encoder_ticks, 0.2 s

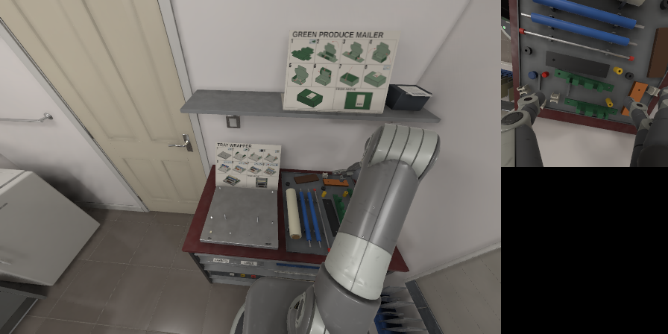R joints 21 40 -11 86 -9 65 -63, 604 -292 208, -1 0 -100, 98 19 0, 143, tips 0 -84 176, 30 125 157, 0 82 178, -30 125 157. Torso joints 838. Base. Camera 22 164 892, 72 7 -69, 10 -99 0
2284,2499,1926,3026,1941,2789,1337,143,0,-84,176,30,125,157,0,82,178,-30,125,157,838,0,0,2048

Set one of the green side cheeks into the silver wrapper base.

2292,2559,1915,3010,1983,2735,1406,143,0,-85,176,30,125,157,0,82,178,-30,125,157,838,0,0,2048
